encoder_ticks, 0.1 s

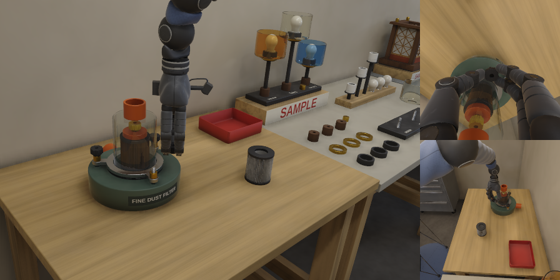R joints 116 18 -127 96 -59 21 49, 803 -56 917, 0 0 -100, -46 89 0, 19, tips 0 -21 176, 15 21 178, -15 20 178. Torso joints 637. Camera 387 713 1345, 35 -83 -43, -91 -41 7
3367,2248,607,3145,1373,2292,2607,19,0,-21,176,15,21,178,-15,20,178,637

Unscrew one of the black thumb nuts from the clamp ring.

3339,2264,602,3126,1371,2275,2433,4,0,-8,171,15,10,174,-15,12,175,637
